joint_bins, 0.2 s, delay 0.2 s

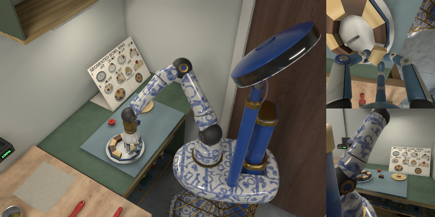R joints 55 40 76 120 -47 58 -92, 443 26 90, 1 1 -100, -74 68 0, 27, tips 0 -34 146, 13 8 146, -13 9 145. Torso joints 536. Base. Camera 161 1000 1380, 9 -70 -70, -99 -12 -1

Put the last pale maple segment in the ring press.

121 131 120 127 124 127 132 21 128 128 128 128 128 128 128 128 128 128 128 128 128
